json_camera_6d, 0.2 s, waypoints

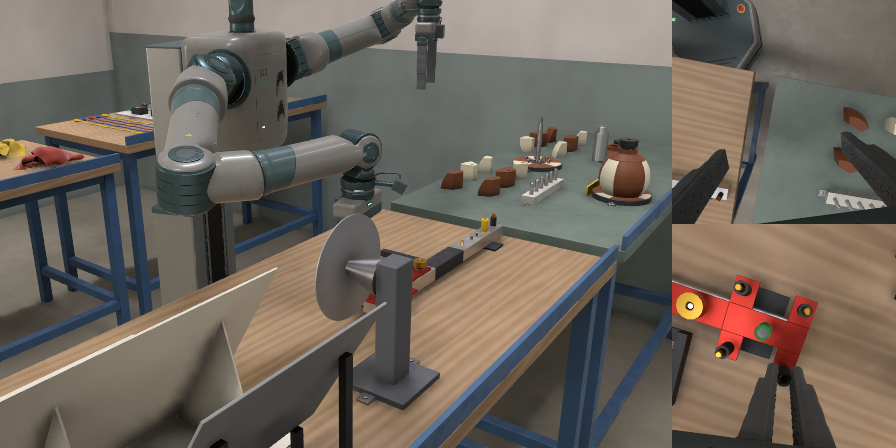R 44 101 1398, 0 94 33, -45 30 -84, 15. L 259 -409 1978, 0 94 34, 31 -32 89, 128. Base. Camera 648, -1 -94 -33
{"right": {"position": [0.044, 0.101, 1.398], "rotation": [0.892, 0.147, -0.428, -0.453, 0.298, -0.840], "gripper": 0.015}, "left": {"position": [0.259, -0.409, 1.978], "rotation": [-0.950, -0.101, 0.297, 0.314, -0.320, 0.894], "gripper": 0.128}, "base": [0.000, 0.000, 0.000]}

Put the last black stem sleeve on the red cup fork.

{"right": {"position": [0.044, 0.119, 1.404], "rotation": [0.892, 0.146, -0.428, -0.452, 0.298, -0.840], "gripper": 0.000}, "left": {"position": [0.259, -0.409, 1.978], "rotation": [-0.950, -0.101, 0.297, 0.314, -0.320, 0.894], "gripper": 0.128}, "base": [0.000, 0.000, 0.000]}
